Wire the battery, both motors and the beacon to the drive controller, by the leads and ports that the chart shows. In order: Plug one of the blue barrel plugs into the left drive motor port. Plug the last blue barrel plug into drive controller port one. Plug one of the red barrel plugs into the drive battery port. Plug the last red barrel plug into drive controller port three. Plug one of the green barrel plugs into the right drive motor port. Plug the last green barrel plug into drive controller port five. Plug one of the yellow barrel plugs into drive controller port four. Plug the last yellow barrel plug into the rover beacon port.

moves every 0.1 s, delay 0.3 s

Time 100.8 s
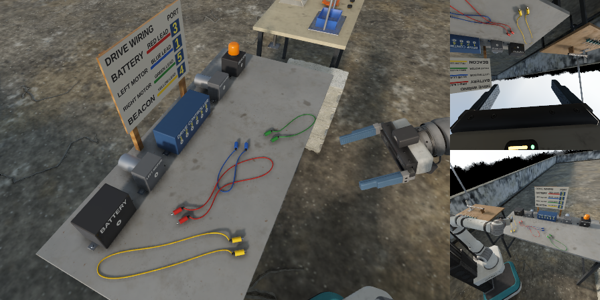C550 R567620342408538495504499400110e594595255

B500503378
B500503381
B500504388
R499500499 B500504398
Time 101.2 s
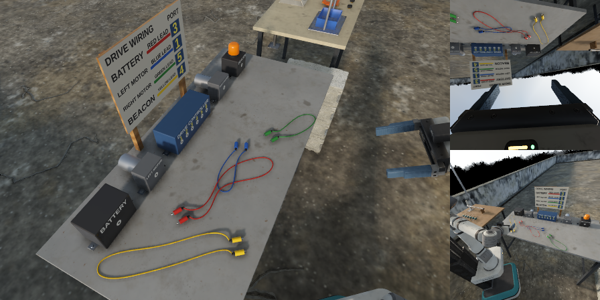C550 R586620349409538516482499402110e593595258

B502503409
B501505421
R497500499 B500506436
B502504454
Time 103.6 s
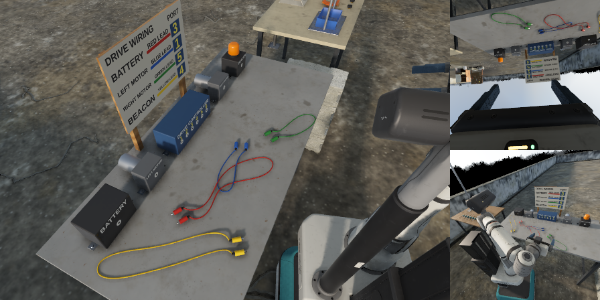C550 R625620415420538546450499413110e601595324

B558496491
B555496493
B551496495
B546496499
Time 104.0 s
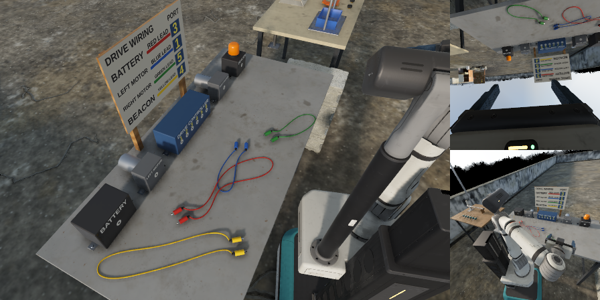C550 R630620439420538547449499414110e605595349

B541496501
B536497504
B530497506
B524497507
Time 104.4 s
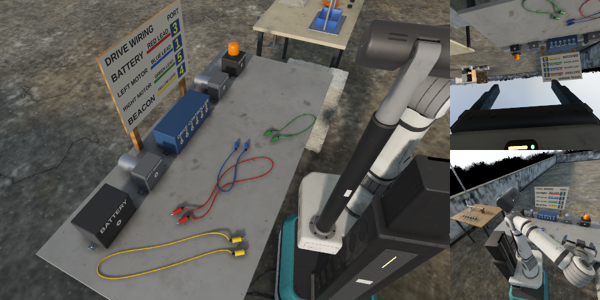C550 R635620459421538549447499415110e608595370

B518497507
B511497507
B505497508
B501497513
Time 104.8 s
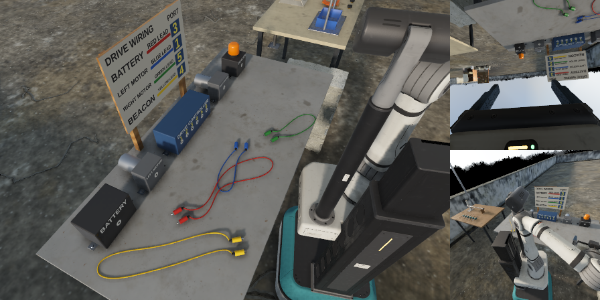C550 R638620470421538549447499416110e611595382

B500497521
B499497530
B499497543
B499497554
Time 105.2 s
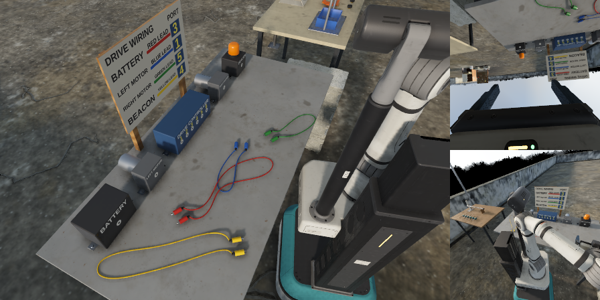C550 R637620472421538548448499415110e611595385

R499500500 B500497567
R499500501500499500500 B500497579
B500497591
R499500500 B500497602
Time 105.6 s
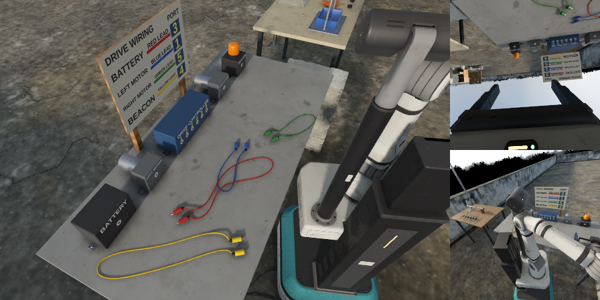C550 R630620473417538542454499411110e611595384

B500496611
B501497619
B500496624
B500495627
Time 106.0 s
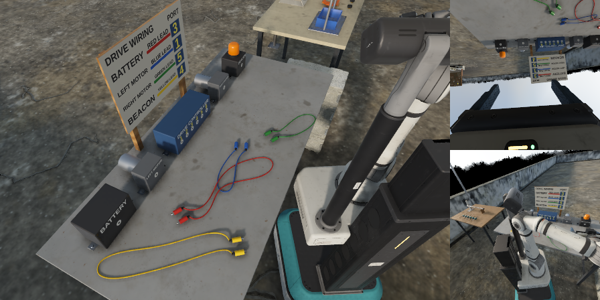C550 R615620471411538527471499404110e611595381

B501497627
B501495627
R502500499500500500500 B500494623
R501499499 B504498617
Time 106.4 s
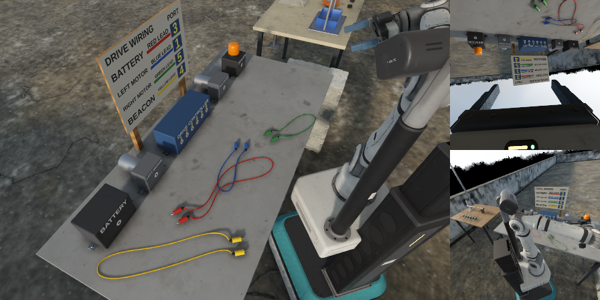C550 R594620466407538505494499400110e612595378

B500493606
B500493592
R500500501 B502497580
B502493570
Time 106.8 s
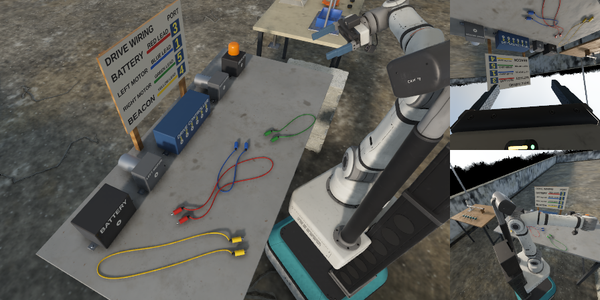C550 R571620455410539480521498402110e613595374

B503494563
R497501500 B505495556
B502492544
B503494532
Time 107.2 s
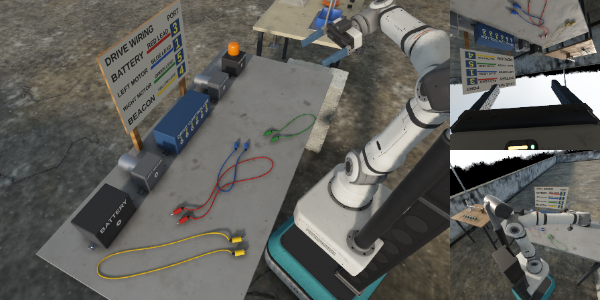C550 R563619444414537466537499407110e616595371

R498500500
hold
R501500501500501500500
hold
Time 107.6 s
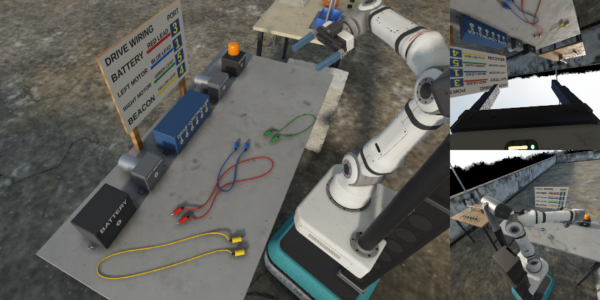C550 R557620439417538459544499410110e617595371

hold
hold
hold
R496514499499498493460 B500500500
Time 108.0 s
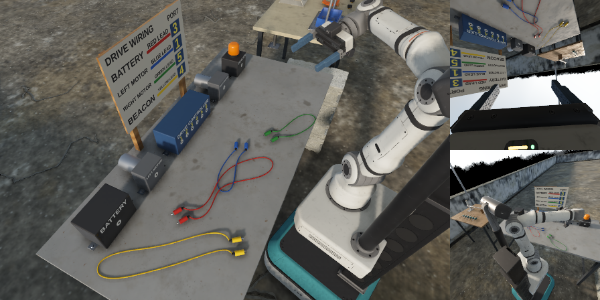C550 R557620438417538459544499410110e617595370

R491528498498495487460
R489538497497494482460
R489540497498494481460
R491540495500493480460
R493539495502492480460
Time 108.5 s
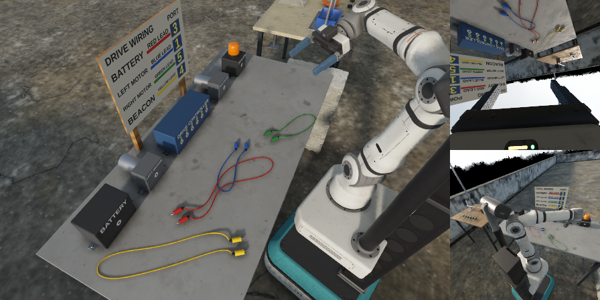C550 R555625437422544456546494412102e618595372

R494538496503492481460
R495537496504492481464
R495536496505492482500
R495535497507492482500
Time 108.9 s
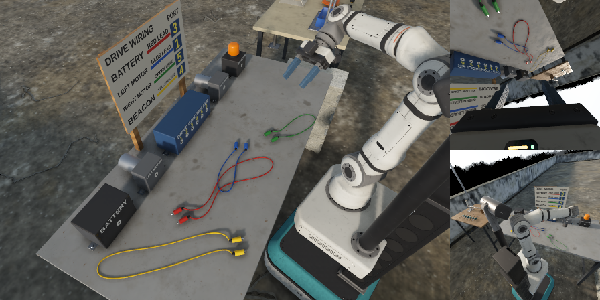C550 R551641436441563449551480417066e619594379

R496534498508491483500
R496532499509490484500
R495531500510490485500
R495529501511490486500
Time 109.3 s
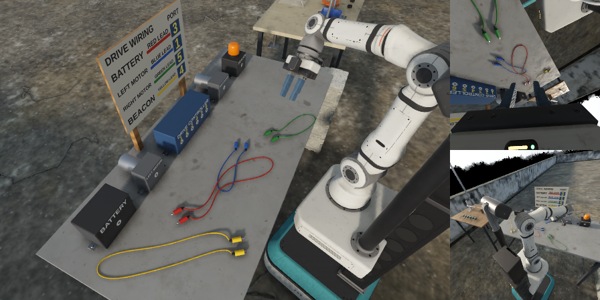C550 R549656434466579449555473421030e617593386

R494527501512489487500
R493525502513489488500
R491523502514488489500
R490522503514488490500
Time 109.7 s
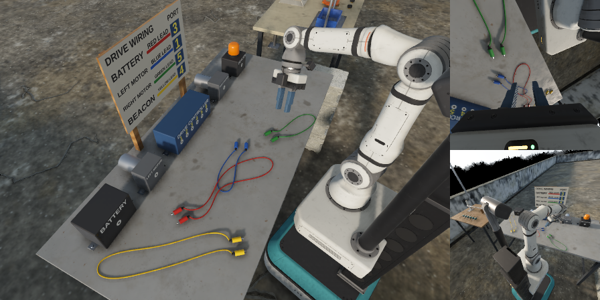C550 R547669434490590458560471425030e614593392

R488520503514487492500
R486519503514487493500
R485516502514486494500
R482515502514486495500
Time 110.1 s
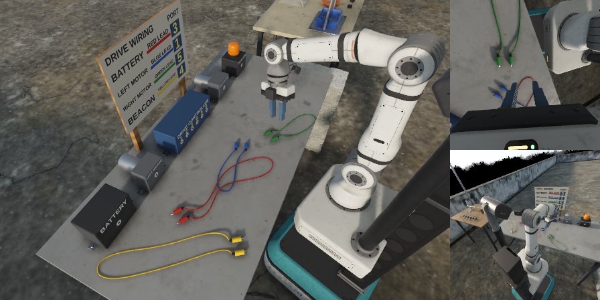C550 R544679435511596476568475431030e608593396

R480514501514486496500
R478513499514485497500
R476512497514484498500
R474510496514484499500
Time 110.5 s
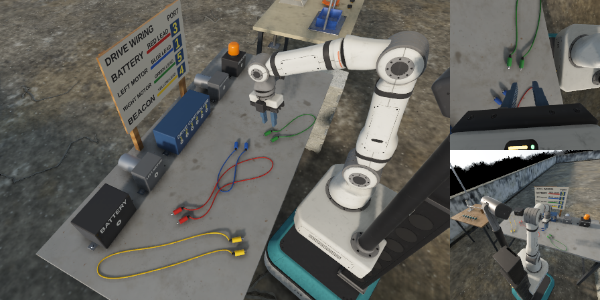C550 R537686436521598498578482441030e602594398

R472510493513484500500
R470509491512484501500
R469508488512483501500
R469507486511483502500
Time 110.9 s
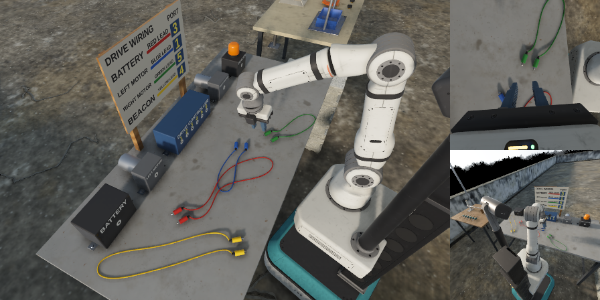C550 R528691434522595522589489456030e595595398

R470507484510483502500
R474505485508486502500
R484503490505491502500
hold
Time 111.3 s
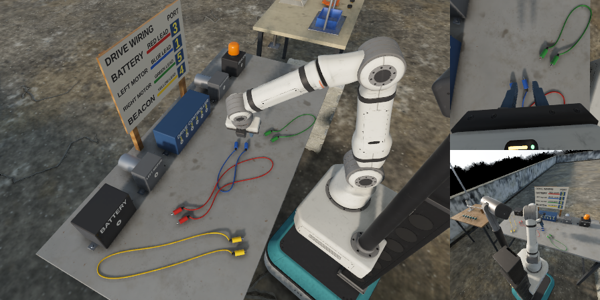C550 R516694429513590542597496477030e589596395

hold
hold
R500500500
R499506502
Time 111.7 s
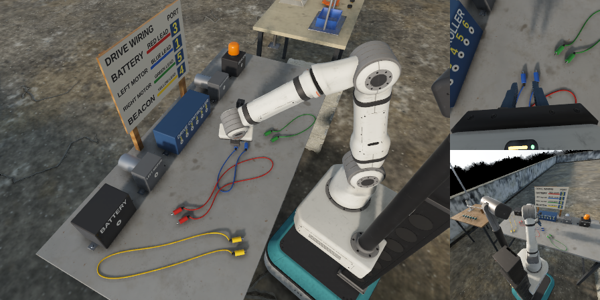C550 R509696425505586550600500490030e586597393

R498518506500499500500
R498529510
R498533512500499499500
R499529512500499500500
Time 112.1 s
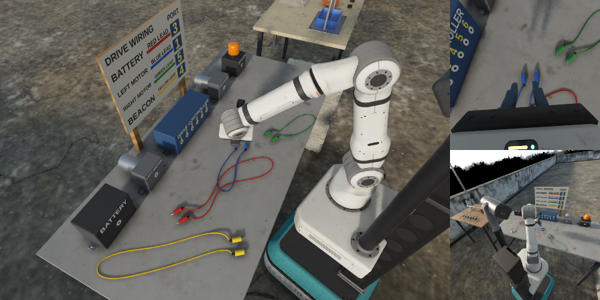C550 R508697426505587550600500490030e585597393

R500523511
R501514508
hold
hold
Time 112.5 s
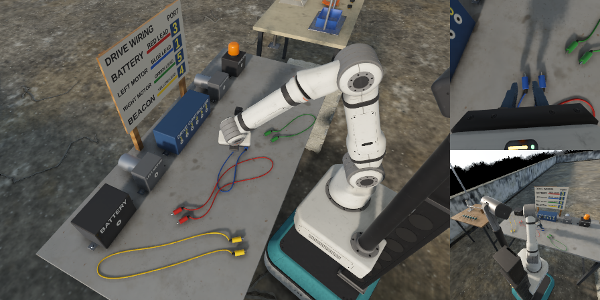C550 R508710430504587550600500492030e578600395

hold
hold
R500500500500500500470
hold
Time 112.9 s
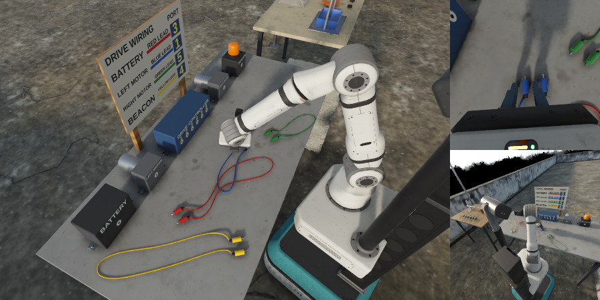C550 R508712432504587550600500492030e576600396

hold
hold
hold
hold
R500498500
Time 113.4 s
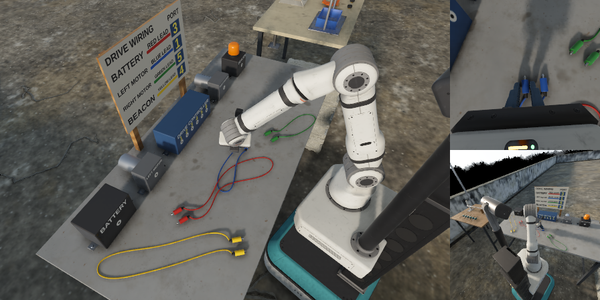C550 R508712432504587550600500492015e576600396

R500488499499499500500
R499477498499497500500
R494471494497492501500
R488471489494487502500
